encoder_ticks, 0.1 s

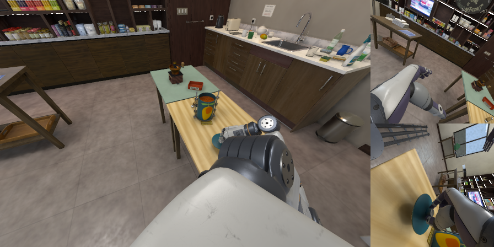R joints -40 11 75 123 92 -90 -109, 191 -500 68, 50 -28 -82, 52 86 2, 8, tips 16 30 124, 15 62 125, 6 44 65, -10 40 58, -21 40 52. L joints 59 20 -12 105 56 -88 72, 607 93 427, 10 -86 -49, -99 -14 4, 96, tips 15 12 123, 21 -106 124, 4 -106 125, -13 -107 122, -28 -104 102. Torso joints 680. Base. Head -52 45. Camera 100 -64 593, 44 -55 -71, -78 -62 0
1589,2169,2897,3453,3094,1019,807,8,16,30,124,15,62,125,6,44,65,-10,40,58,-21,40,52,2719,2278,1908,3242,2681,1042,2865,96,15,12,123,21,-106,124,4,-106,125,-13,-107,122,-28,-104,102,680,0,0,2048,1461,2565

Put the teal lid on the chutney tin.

1580,2188,2957,3529,3100,1036,956,0,17,48,118,18,44,118,6,45,63,-10,41,57,-21,40,52,2719,2278,1908,3242,2682,1042,2865,96,15,12,123,21,-106,124,4,-106,125,-13,-107,122,-28,-104,102,680,0,0,2048,1461,2565
